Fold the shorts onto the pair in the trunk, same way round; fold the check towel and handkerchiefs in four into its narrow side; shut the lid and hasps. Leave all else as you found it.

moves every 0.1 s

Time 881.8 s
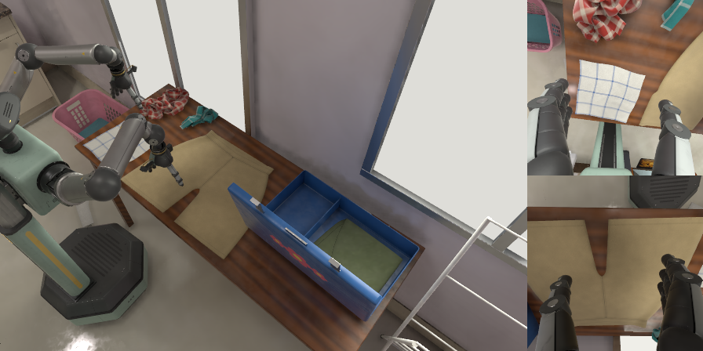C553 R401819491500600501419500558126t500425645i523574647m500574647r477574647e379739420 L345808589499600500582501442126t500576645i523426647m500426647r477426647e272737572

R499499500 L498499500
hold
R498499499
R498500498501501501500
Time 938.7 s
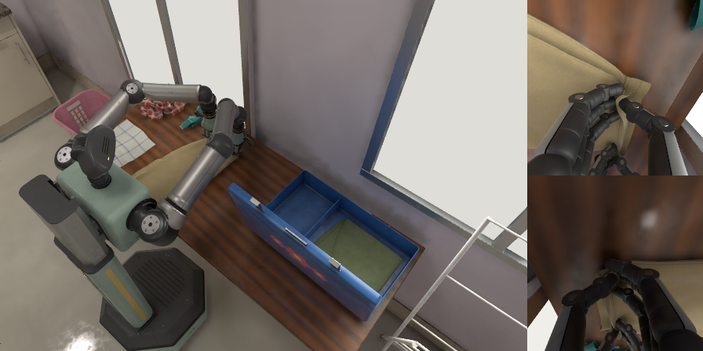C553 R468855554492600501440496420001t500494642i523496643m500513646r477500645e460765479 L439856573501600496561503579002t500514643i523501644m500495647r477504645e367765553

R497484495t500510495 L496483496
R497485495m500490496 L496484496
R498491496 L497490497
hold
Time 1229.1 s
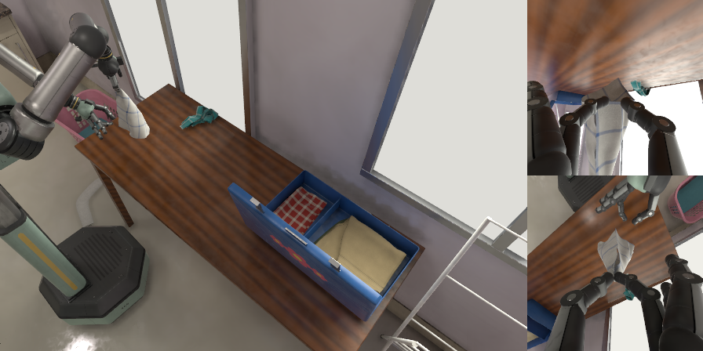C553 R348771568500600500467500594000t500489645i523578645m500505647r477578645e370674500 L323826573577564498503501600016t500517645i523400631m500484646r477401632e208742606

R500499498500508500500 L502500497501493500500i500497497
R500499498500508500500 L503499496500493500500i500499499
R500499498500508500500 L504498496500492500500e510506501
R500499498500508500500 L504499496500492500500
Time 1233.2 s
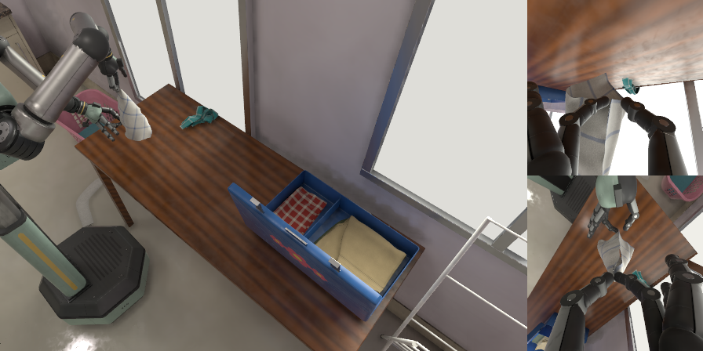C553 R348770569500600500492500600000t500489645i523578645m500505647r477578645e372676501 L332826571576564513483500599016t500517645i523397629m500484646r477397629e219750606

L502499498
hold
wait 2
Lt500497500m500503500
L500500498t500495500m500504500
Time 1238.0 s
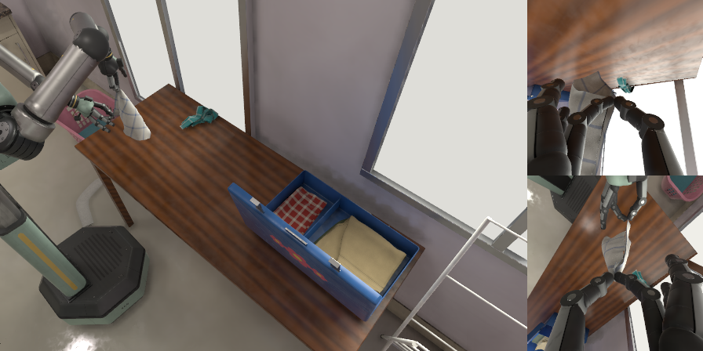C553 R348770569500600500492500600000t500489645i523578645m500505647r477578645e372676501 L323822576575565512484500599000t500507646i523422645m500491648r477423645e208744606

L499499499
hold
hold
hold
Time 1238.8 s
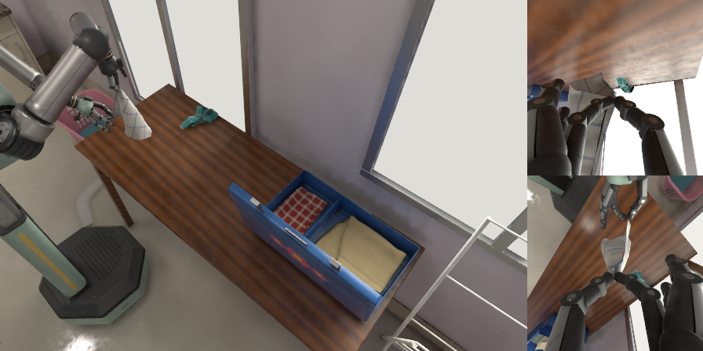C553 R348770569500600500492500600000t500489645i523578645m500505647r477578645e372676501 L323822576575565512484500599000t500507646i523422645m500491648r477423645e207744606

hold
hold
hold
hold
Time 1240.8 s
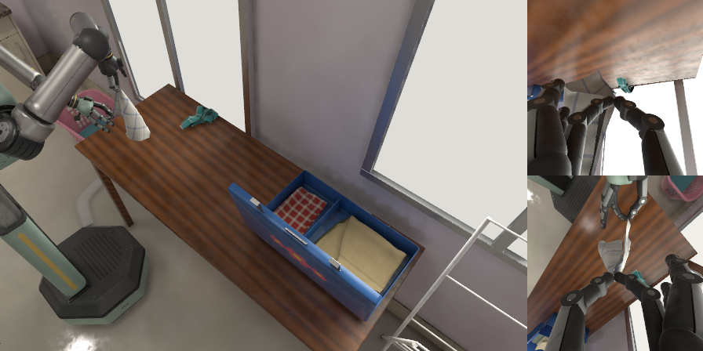C553 R348770569500600500492500600000t500489645i523578645m500505647r477578645e372676501 L323822576575565512484500599000t500507646i523422645m500491648r477423645e207744606

hold
hold
hold
hold
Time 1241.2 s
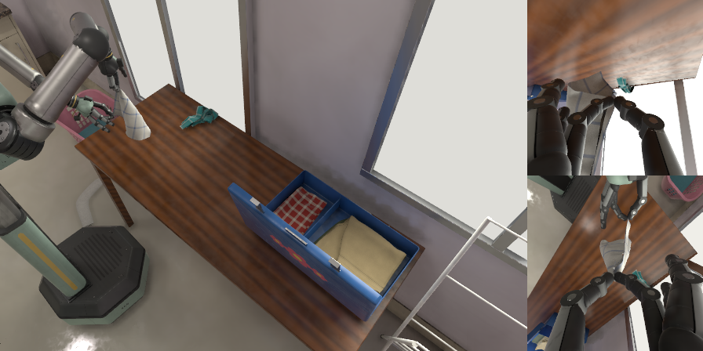C553 R348770569500600500492500600000t500489645i523578645m500505647r477578645e372676501 L323822576575565512484500599000t500507646i523422645m500491648r477423645e207744606

R500500497500498500500 L499498499500501501500
R501500495500496500500 L499497499
R502500494500494500500 L499496499501502501500
R503501492500492500500e501496496 L499496498501503502500
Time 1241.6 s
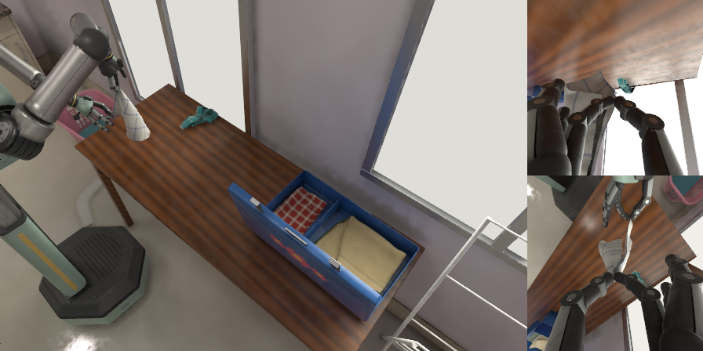C553 R349771567500600500487500599000t500489645i523578645m500505647r477578645e372676500 L322821576575566511486500599000t500507646i523422645m500491648r477423645e207742606

R504501491500490500500 L498495498501504503500
R503501490500488500500 L498494498501505504500
R504502488500486500500 L498492498501506504500e503486505
R505503487500485500500 L497492498502506504500
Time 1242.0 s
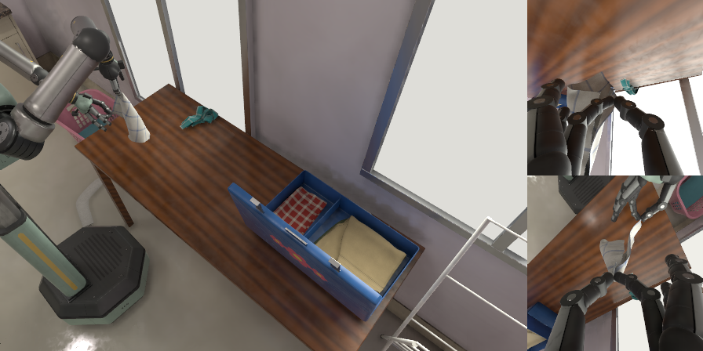C553 R350772564500600500469500595000t500489645i523578645m500505647r477578645e374674497 L322819576572569507493498600000t500507646i523422645m500491648r477423645e207738607

R505504487500484500500 L497492498502506505500
R504504487500484500500 L496492498501506505500
R504504487500483501500 L497491499501507505500
R503504488500483501500 L497492498502507505500
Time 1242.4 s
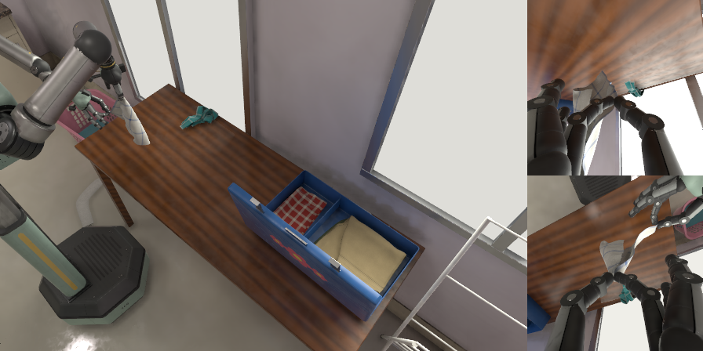C553 R352774559500600500446500584000t500489645i523578645m500505647r477578645e377673493 L320815576567574501503495600000t500507646i523422645m500491648r477422645e207733609

R503504488500484500500e502496494 L497492498502506505500
R503504488500484500500e501495494 L497492498501506505500
R503504488500484500500 L497491498501507505500
R502504489500483500500 L497491498502507505500
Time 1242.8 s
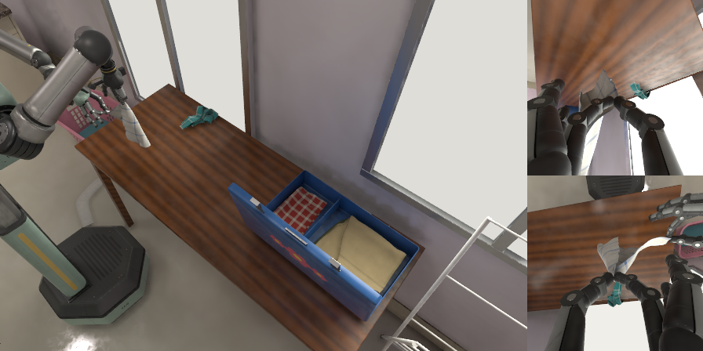C553 R354776554500600500427500568000t500489645i523578645m500505647r477578645e378671490 L318812576562579497514493599000t500507646i523422645m500491648r477423645e209729610

R502505489500483500500 L497492498502506505500
R501505489500484500500 L497492498501506505500
R500505490501484500500 L497492498501506505500
R500505491501484500500 L497492498502506505500
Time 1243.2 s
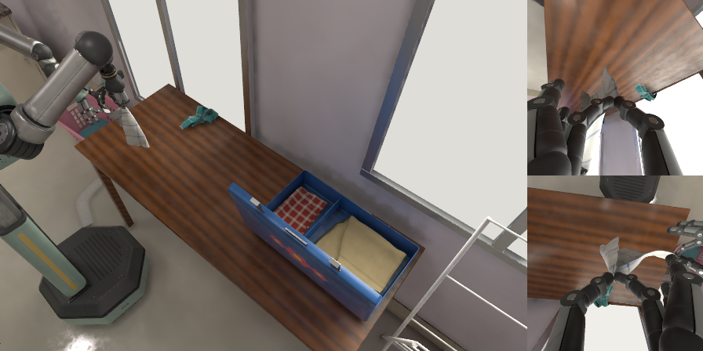C553 R354779550500600500412500547000t500489645i523578645m500505647r477578645e379671488 L317809576555583493523493597000t500507646i523422645m500491648r477423645e211725611

R500505491500484500500e500498498 L497492498502507505500
R499505490500483500500e499498499 L497492498502507505500
R498506491500483500500e500499499 L497492498501506505500
R499506491500484500500 L497492498501506505500
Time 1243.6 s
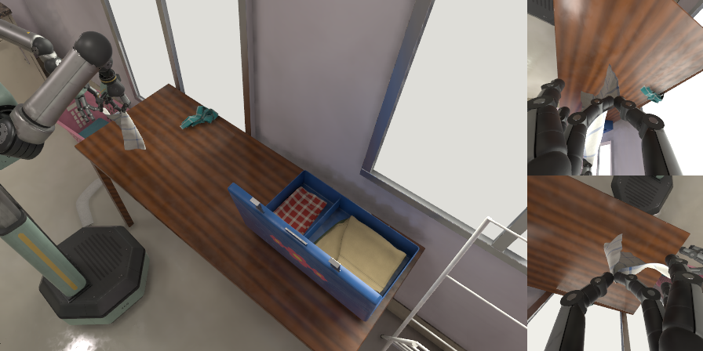C553 R354781547500600500403500526000t500489645i523578645m500505647r477578645e379670487 L315806575549587490532492594000t500507646i523422645m500491648r477422645e215722612

R499506491500484501500 L497492498502506505500
R499507491500484501500 L497492498502506505500
R498508491500483500500 L498491497502507505500
R498507492500483500500 L497491497501507505500t500484492
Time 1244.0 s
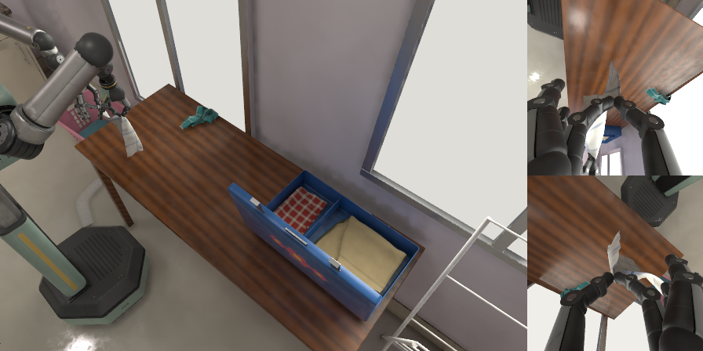C553 R353785544500600500400500498000t500489645i523578645m500505647r477578645e380670486 L313803575541591488543493590000t500507646i523422645m500491648r477422645e219718613

R498507492500484500500e498499502 L497492498501506505500
R498508491500484500500 L497492498502506505500
R497508492500483500500e504506501 L497492498502507505500
R498508492500483500500e509512500 L497492498501507505500
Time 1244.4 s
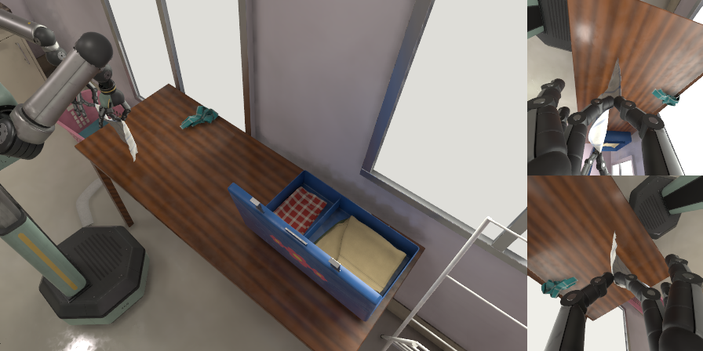C553 R352788541500600500403500476000t500489645i523578645m500505647r477578645e380671487 L312800575533593486551494586000t500507646i523422645m500491648r477422645e223715613

R498508492500484500500 L497492498501506505500
R498509492501484500500 L497492498502506505500
R497509492500483500500 L496492497502506505500
R496508492500484500500e505509502 L496492497502506504500
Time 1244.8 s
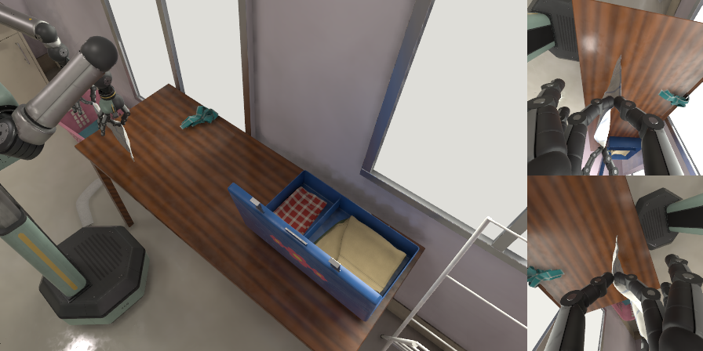C553 R352792538500600500412500452000t500489645i523578645m500505647r477578645e381674487 L310797575525596486559497580000t500507646i523422645m500492648r477422645e227711614

R496508493500485500500e509514500 L497492498501506504500
R497507494500487500500 L498494498501505504500
R498506495500490500500 L499495499501504503500
R498505496501491500500 L499495498501504503500
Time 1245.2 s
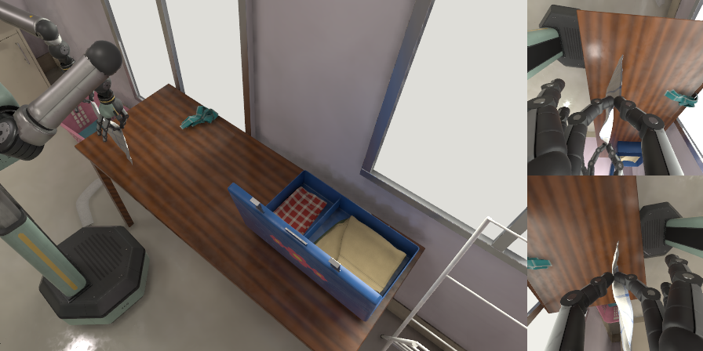C553 R350796536500600500425500434000t500489645i523578645m500505647r477578645e384678488 L309794574518597485566499575000t500507646i523422645m500492648r477422645e231709614

R498503497500493500500 L498496498501503502500
R499502497500496500500 Le504495499
R499501498500498500500 L499498499500501501500
hold
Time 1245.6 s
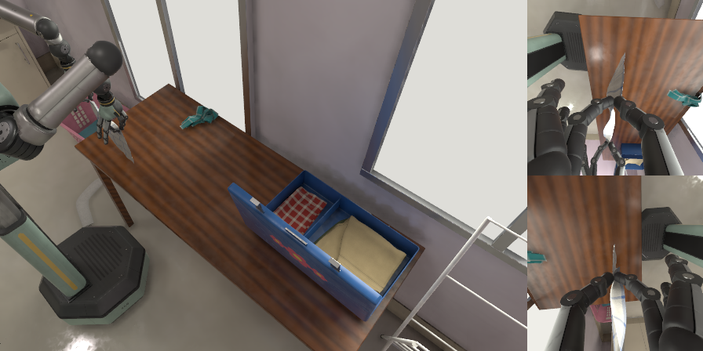C553 R350798535500600500431500428000t500489645i523578645m500505647r477578645e384678488 L309793574516598486569500573000t500507646i523422645m500492648r477422645e232706614

hold
hold
R500499498
hold
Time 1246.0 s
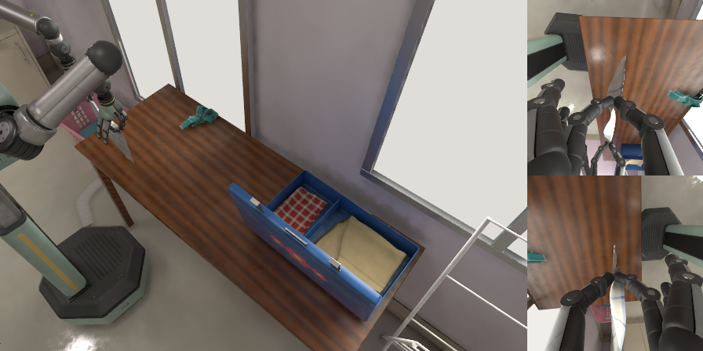C553 R350798535500600500431500427000t500489645i523578645m500505647r477578645e384678488 L309792574515598485569500572000t500507646i523422645m500492648r477422645e233706614

hold
hold
hold
hold
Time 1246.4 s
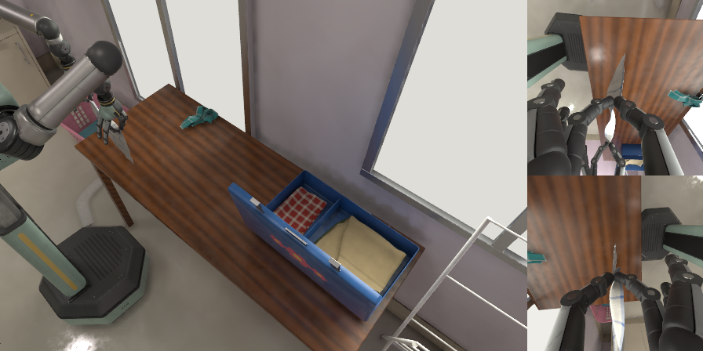C553 R350798535500600500431500428000t500489645i523578645m500505647r477578645e384678488 L309793574515598485569500572000t500507646i523422645m500492648r477422645e233706614

hold
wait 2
R498501498 L498502497
R497504496 L497504496
R497507495 L497506496
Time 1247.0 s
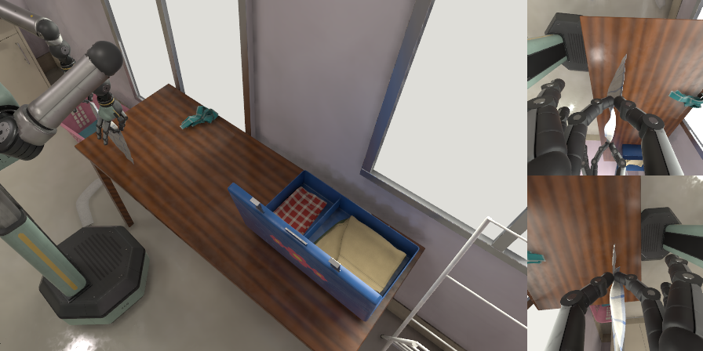C553 R349798535500600500431500428000t500489645i523578645m500505647r477578645e384679489 L308793574515598485569501572000t500507646i523422645m500492648r477422645e232707614

R497508495 L497508496
R497510496 L497510496501499500500
R498512498 L498512497
R502512502 L502513500502500501500
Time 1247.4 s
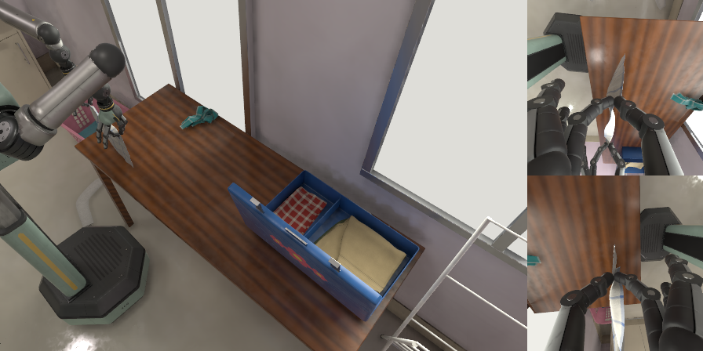C553 R348803533500600500431500428000t500489645i523578645m500505647r477578645e384682491 L307798572515598486568500573000t500507646i523422645m500492648r477422645e233710614

R506513506e506516503 L507513505503500502500
R510513509e509522502 L510514509503500503500
R512513511 L512513511503500503500
R513513513 L513512512503500503500
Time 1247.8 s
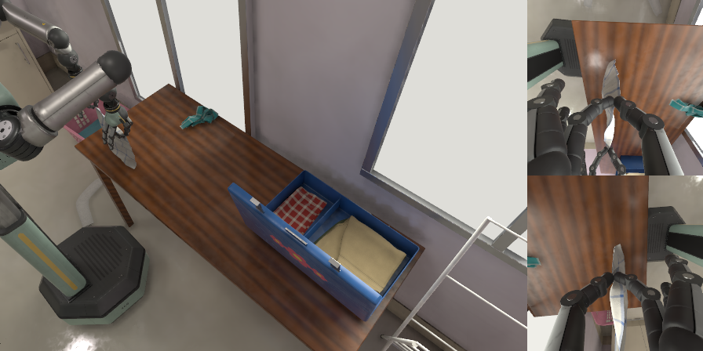C553 R352809538500600500431500428000t500489645i523578645m500505647r477578645e387689492 L311805577511599490569500573000t500507646i523422645m500492648r477422645e240712614

R512512512 L512512512503500503500
R510511511501500500500e504516502 L511512511
R510512511e506522501 L511512511
R510513510 L511512511501500500500
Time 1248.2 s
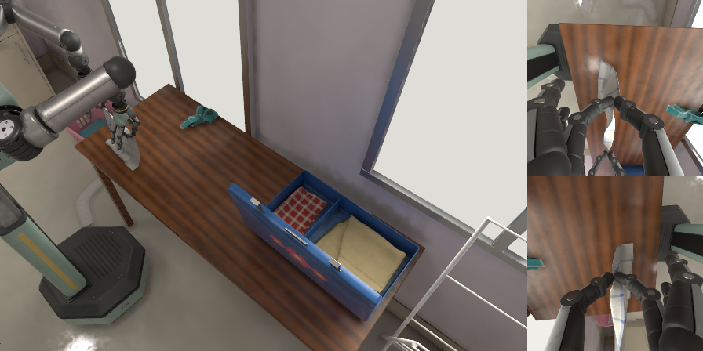C553 R357815543500600500431500428000t500489645i523578645m500505647r477578645e388697493 L316810582508599492569500573000t500507646i523422645m500492648r477422645e246714613

R511513510 L511512510
R510513510 L511512510
R510512510 L510512511
R509512510e500517505 L510512510
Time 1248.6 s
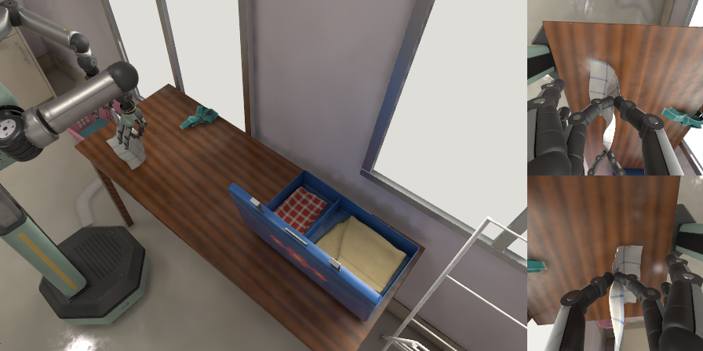C553 R362820548500600500431500428000t500489645i523578645m500505647r477578645e388702496 L321815587508599493569500573000t500507646i523422645m500492648r477422645e250717612

R510512511e501521504 L510512510
R511512510e499519505 L511512511
R510512510 L511512510
R510511511 L510511510
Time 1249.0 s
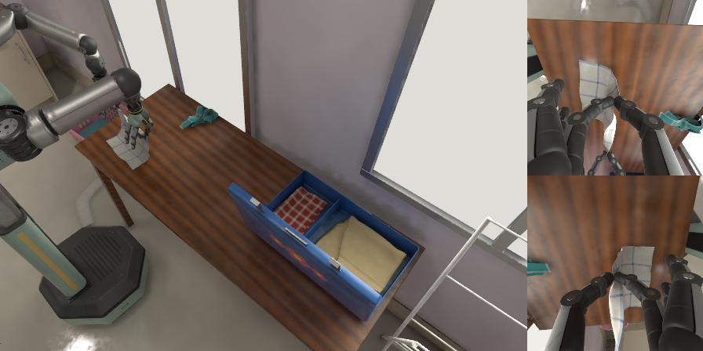C553 R367826553500600500431500428000t500489645i523578645m500505647r477578645e388709498 L326821592508599493569500573000t500507646i523422645m500492648r477422645e255720611

R511511511 L510511511
R510511510 L510511511
R510511510 L510511511
R509510510e495515507 L510509509
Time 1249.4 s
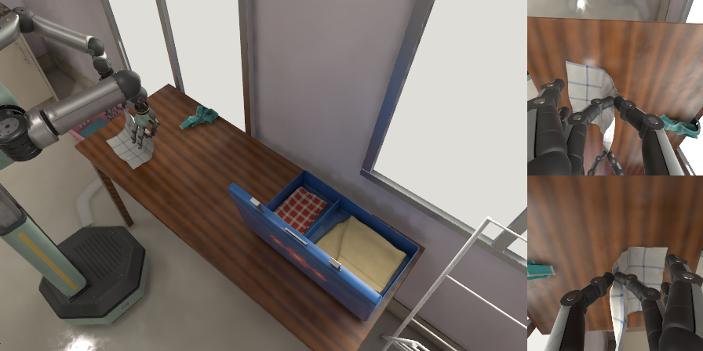C553 R372832559500600500431500428000t500489645i523578645m500505647r477578645e385714501 L331828598508599493569500573000t500507646i523422645m500492648r477422645e259723610

R508509508e497517505 L508508508
R507507506e497514505 L507507506
R505505505 L505506505
R504503504 L504503504
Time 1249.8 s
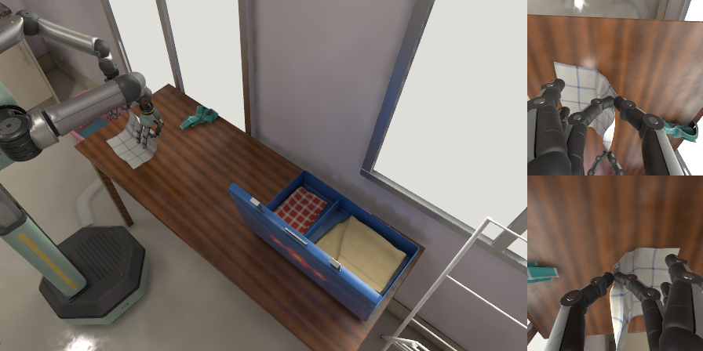C553 R375836562500600500431500428000t500489645i523578645m500505647r477578645e384719502 L334831601508599493569500573000t500507646i523422645m500492648r477422645e263725609

R502502502 L503502502
R501501501
hold
hold
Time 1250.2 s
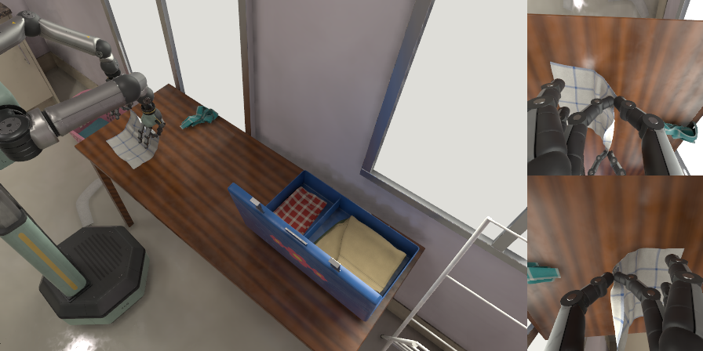C553 R376837563500600500431500428000t500489645i523578645m500505647r477578645e384720503 L335832602508599493569500573000t500507646i523422645m500492648r477422645e264725608

hold
hold
hold
L499499500
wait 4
R497499497 L497499498
